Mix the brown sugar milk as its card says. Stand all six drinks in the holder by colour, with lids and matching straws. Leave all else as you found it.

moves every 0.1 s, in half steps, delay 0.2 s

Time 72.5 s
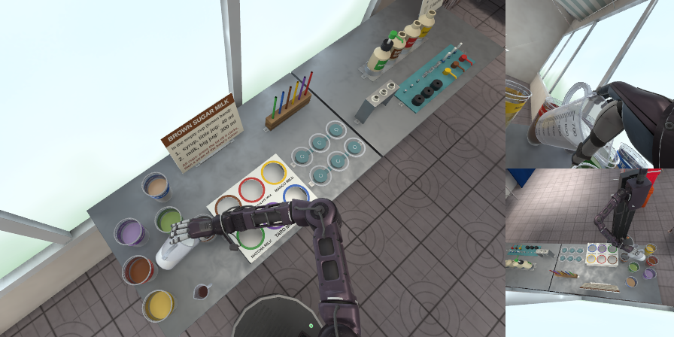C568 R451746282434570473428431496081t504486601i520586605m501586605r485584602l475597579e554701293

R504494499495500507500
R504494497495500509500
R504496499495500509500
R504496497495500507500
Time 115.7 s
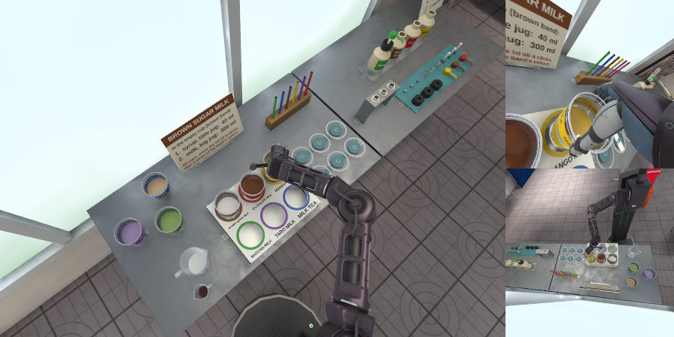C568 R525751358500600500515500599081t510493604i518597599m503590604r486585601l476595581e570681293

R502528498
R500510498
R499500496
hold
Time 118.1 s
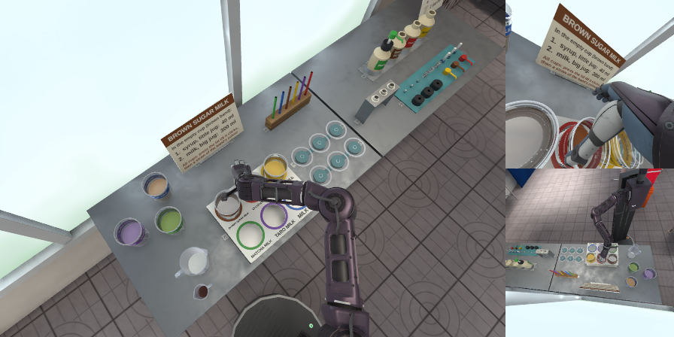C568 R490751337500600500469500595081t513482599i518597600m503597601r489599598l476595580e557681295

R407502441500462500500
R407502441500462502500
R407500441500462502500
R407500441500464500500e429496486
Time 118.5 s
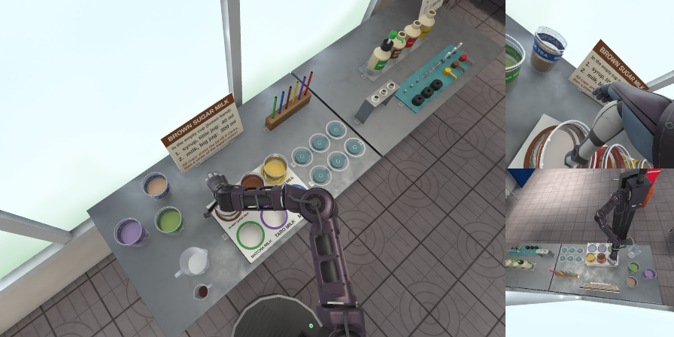C568 R471752325501600500445500584081t513482599i518598600m503597601r490598598l476595580e545682295

R405500441500464500500e426496480
R405500441500464502500e425500477
R405500441500462502500
R407500441500462500500
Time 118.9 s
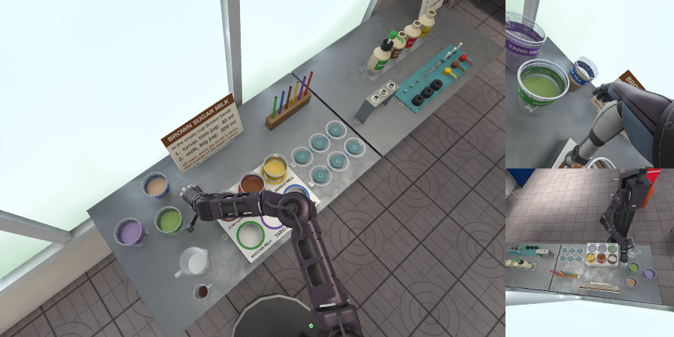C568 R451752314501600500426501567081t513482599i518598600m503597601r490598598l476595580e531682292

R413502444500466500500
R443500463500478502500
hold
hold
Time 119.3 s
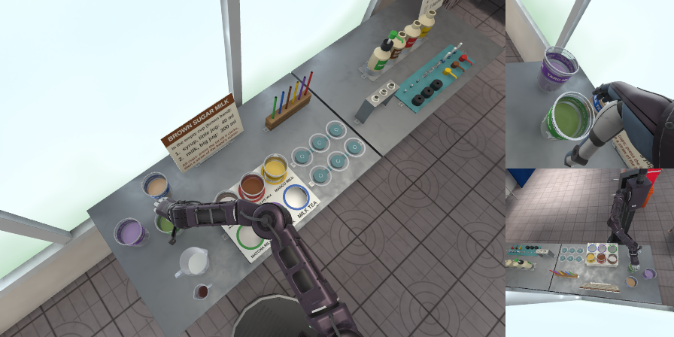C568 R432753303501600500411501545081t513482599i518598600m503597601r490598598l476595580e515685285

R504498499500500500500
hold
hold
hold
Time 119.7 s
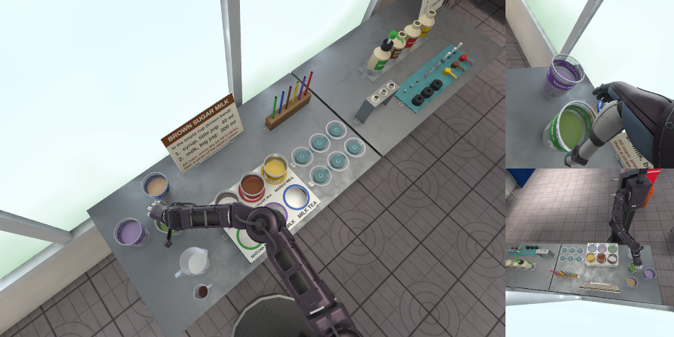C568 R430753301500600500409500542081t513482599i518598600m503597601r490598598l476595580e514686284

R502526498
R502550500
R502556498
R499540496
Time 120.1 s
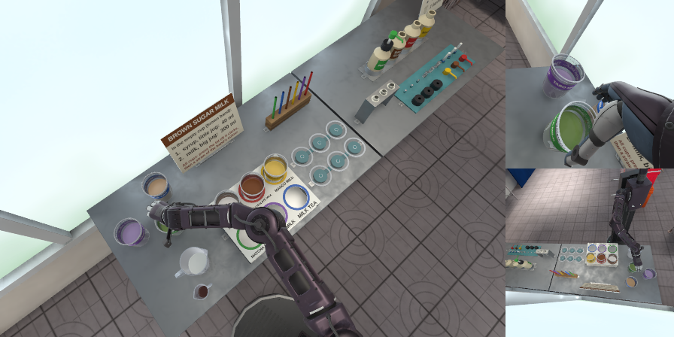C568 R429754301500600500409500542081t513482599i518598600m503597601r490598598l476595580e513687284

R501520496
R502506498
hold
hold
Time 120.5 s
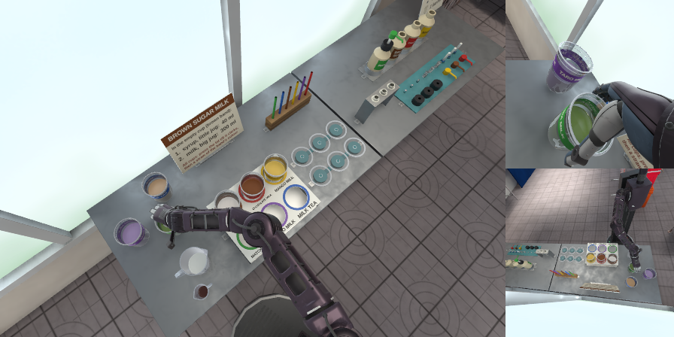C568 R429763301500600500409500542081t513482599i518598600m503597601r490598598l476595580e512693282

hold
Rt496501501m500492502r500491503
Rt496509504m500490502r499491503
Rt497508504m499490502r497490503
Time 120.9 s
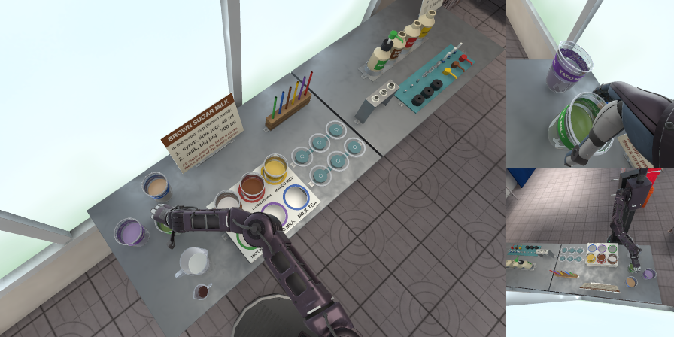C568 R430764301500600500409500542081t513482599i518598600m503597601r490598598l476595580e512693282

Rt500511504m500498502r498490502
Rt502519505m500495502r499490502
Rt502522504m501491501r500490502
Rm501489501
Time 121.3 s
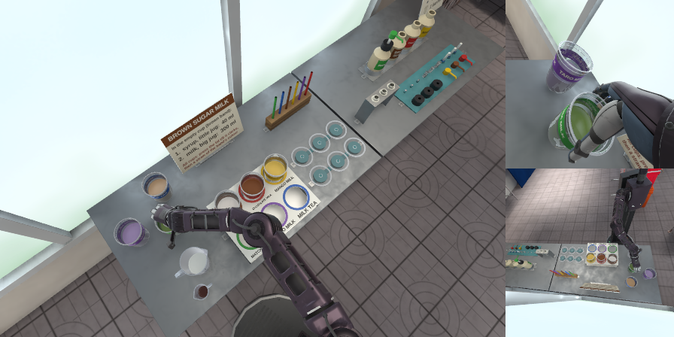C568 R429764301500600500409500542081t509487602i518598600m503591603r488588601l476595580e512693282

Rt498515502
Rt496511502m501488501r501490501
Rt495510501
Rm501489501
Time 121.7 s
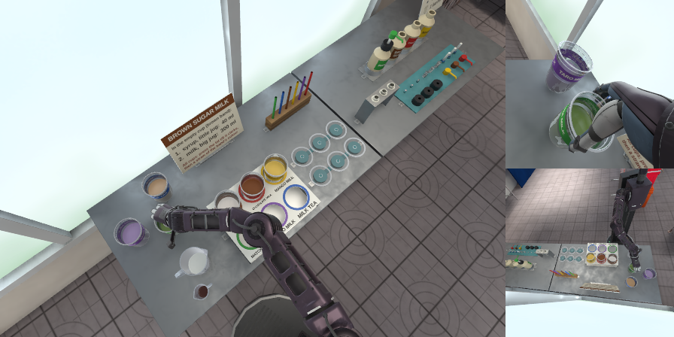C568 R429763301500600500409500542081t512496604i518598600m503591603r487587601l476595580e512693282

hold
hold
R501482496
R501462496e505470507
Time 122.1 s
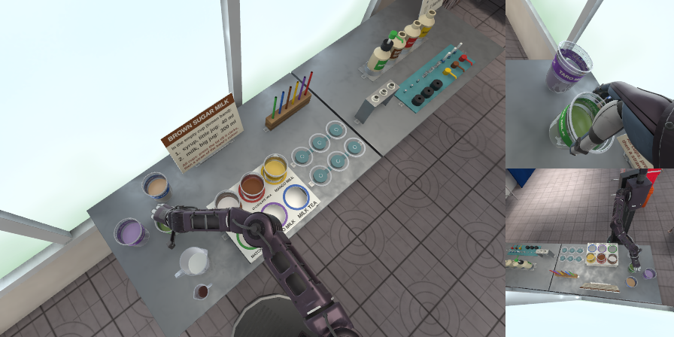C568 R429764301500600500409500542081t510494604i518598600m503589604r487586601l476595580e512693282

R500426498
R506400497500498500500
R515386495500492500500
R530388495500486500500
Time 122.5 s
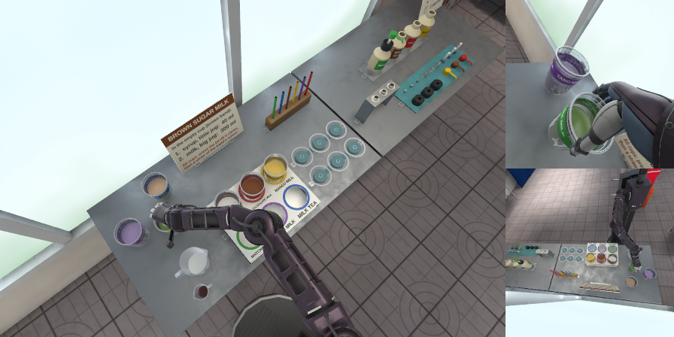C568 R430758301500600500409500542081t509493604i518598600m503589604r487585601l476595580e513688284

R545400492500478500500e561444526
R559412490500470500500
R569432488500464500500
R573446489500462500500
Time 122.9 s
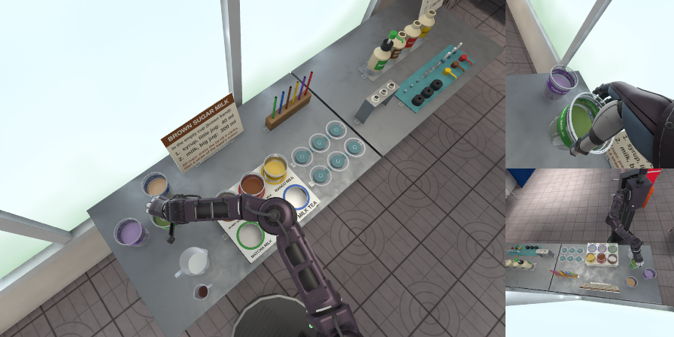C568 R435736301500600500406500534081t509493604i518598600m503589604r487585601l476595580e522676289

R573462489500462500500
R573472487500460500500
R575480487500460500500
R575484487500462500500
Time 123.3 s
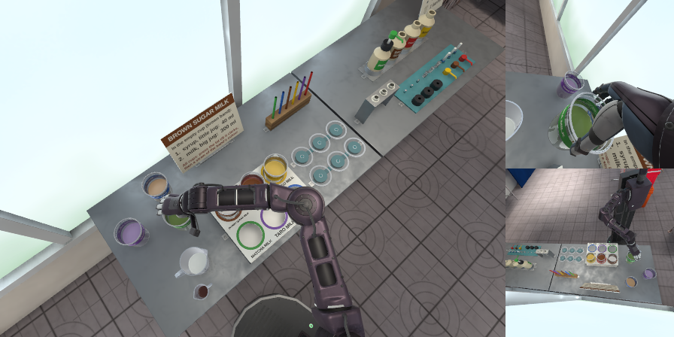C568 R449725299500600500400500509081t509493604i518598600m503589604r487585601l476595580e538673293

R575488489500462498500
R573488489500460498500e557504500
R573488489500462498500
R573486487500462500500
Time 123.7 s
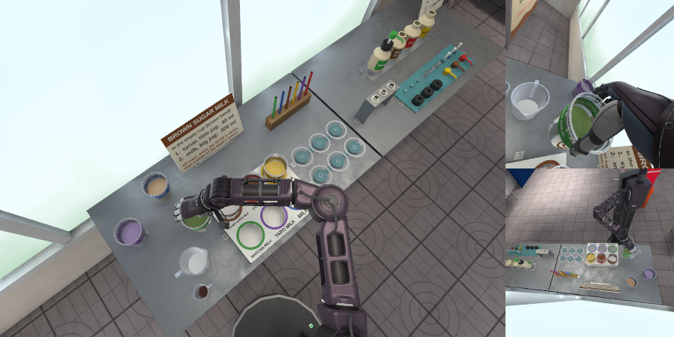C568 R464722297500600500402500482081t509493604i518598600m503589604r487585601l476595580e552675295

R575486487500462500500
R573490487500460500500
R573494489500462498500
R573500489500462498500
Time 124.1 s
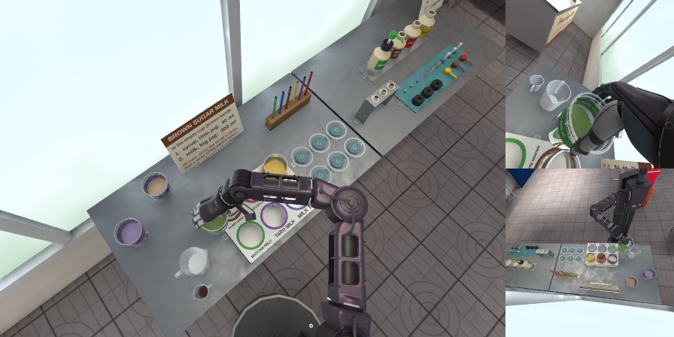C568 R479720296500600500410500457081t509493604i518598600m503589604r487585601l476595580e563676294

R573510489500462498500
R573522489498462500500
R569542490500464500500e537510490
R561564489500468500500e529512493
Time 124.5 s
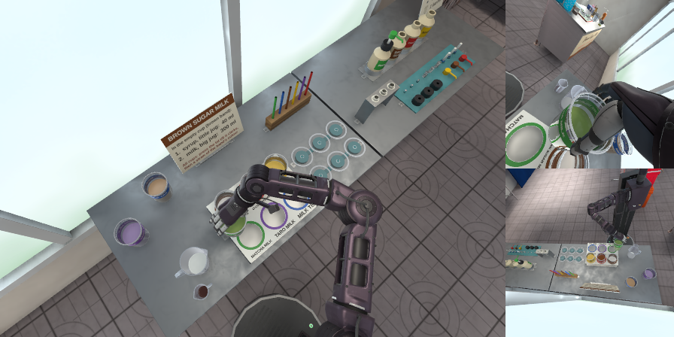C568 R493721294500600500425500434081t509493604i518598600m503589604r487585601l476595580e572678293

R541586493500478498500e513514496
R523594494500488498500
R508560497
R501522496
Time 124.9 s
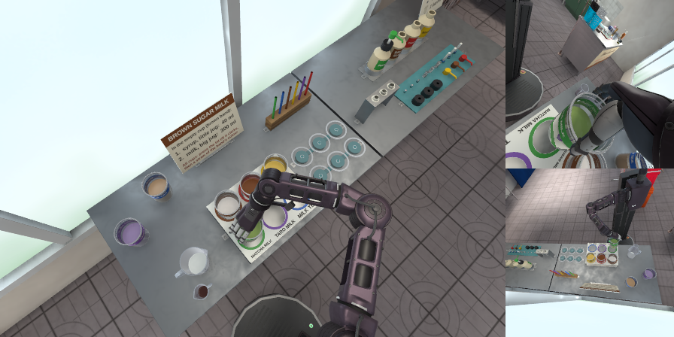C568 R505733292500600500441499420081t509493603i518598600m503589604r487585601l476595580e578681291

R499498496
hold
hold
R504516499500498500500
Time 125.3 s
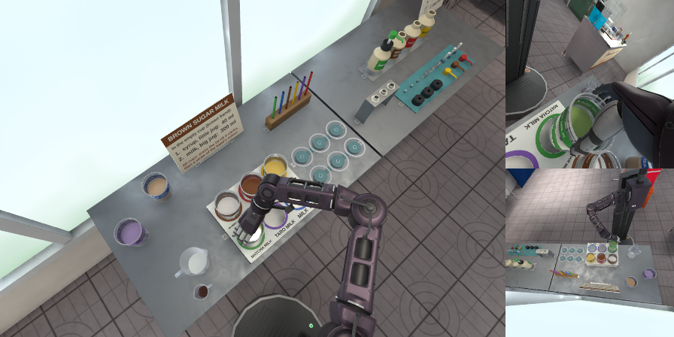C568 R506742292500600500442500418081t509493603i518598600m503589604r487585601l476595580e578683291

R506536499
R506552497502498502500
R502556498
R502560498
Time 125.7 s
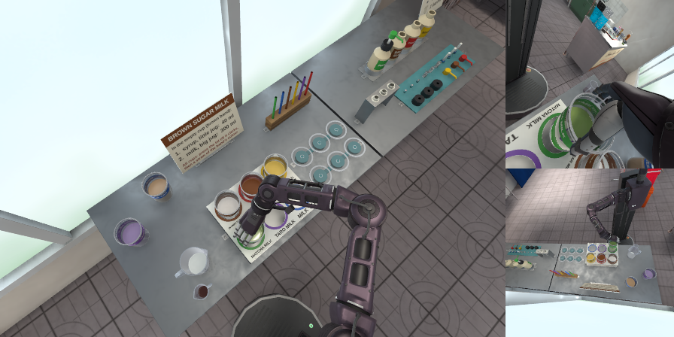C568 R507746292500600499443500418081t509493603i518598600m503589604r487585601l476595580e577684291

R500556498500500500500
R500544498
R500530498
hold
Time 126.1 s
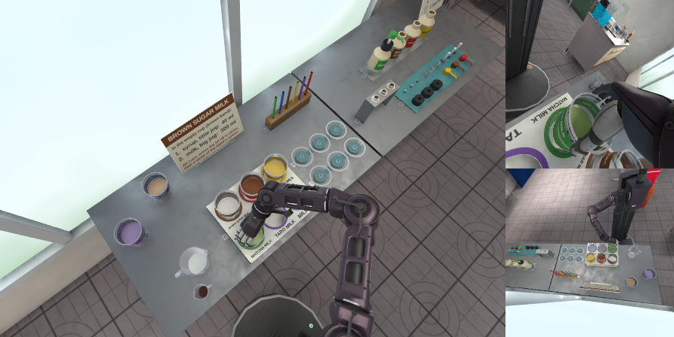C568 R507758293500600500443500418081t509493603i518598600m503589604r487585601l476595580e575687292

R501502496
hold
hold
hold
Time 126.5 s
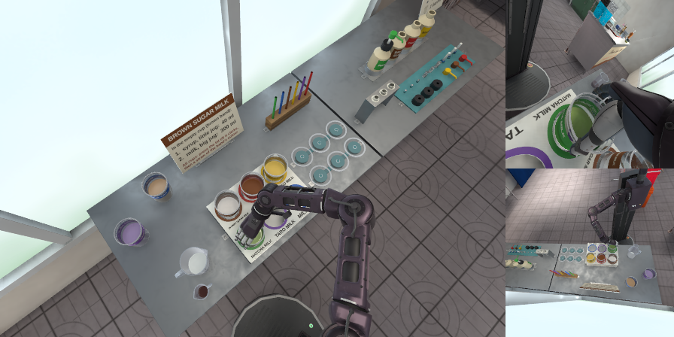C568 R507762293500600500443500418081t509493603i518598600m503589604r487585601l476595580e573689292

R500498498t499506501m500495500r500496501
Rt500501500m500500501r500500501
Rt500498500i500502498m500502500r500502500l500502499
R500492498t500496500i500505497m500504500r500504500l500503497
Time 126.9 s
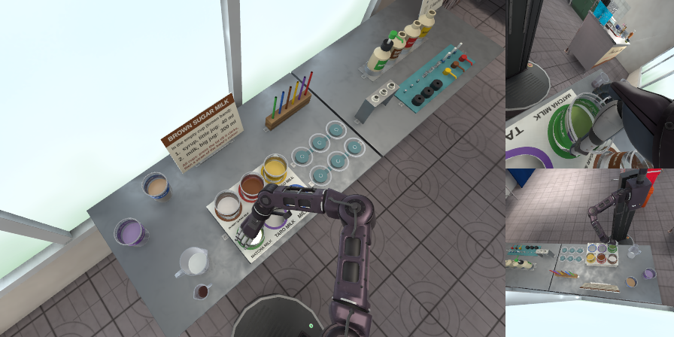C568 R508762292500600500443500418081t509493603i518598600m503589604r487585601l476595580e573689292

R500474498t501491497i500510493m500510495r501510496l500507493
R499452496t502488493i500505496r502512495l500502498
R499434496t503491495i500499501m500505497r502508496l501498502
R500430498t502497498i500493505
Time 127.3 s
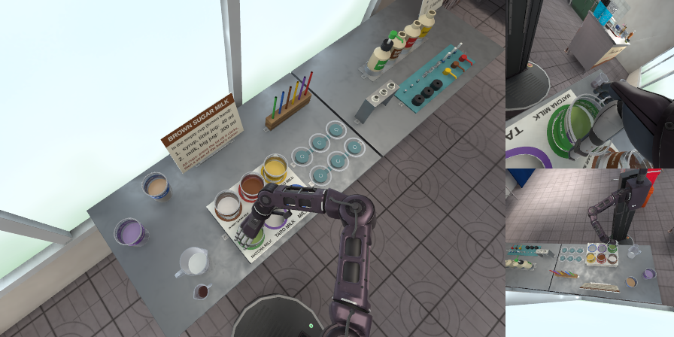C568 R507760293500600500443500418081t510488602i518602596m503594603r487591601l476598578e574688292

R500452498t502501501i500493505m501498501l500497503
R500480498t502502501
Rt500502501l500499501
hold
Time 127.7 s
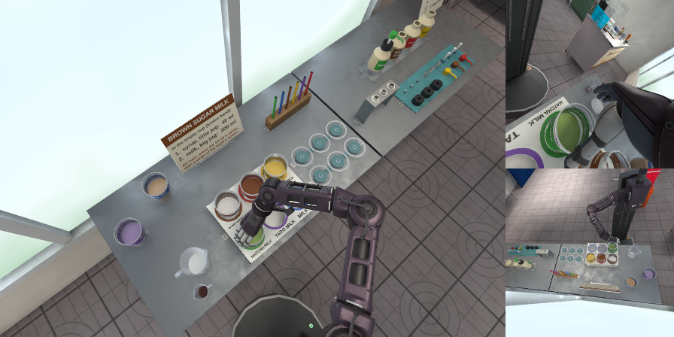C568 R507748292499600500443500418081t512480598i518599598m503599600r489599597l476596579e577685291

hold
hold
hold
R500502498
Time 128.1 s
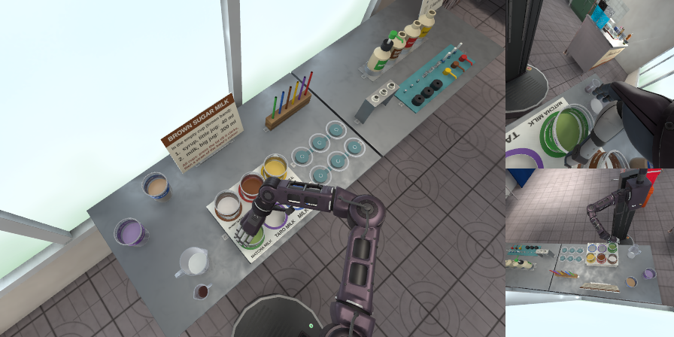C568 R507748292500600500443500418081t512482599i518597600m504598601r489599597l476595580e577685291

hold
hold
hold
B502498505
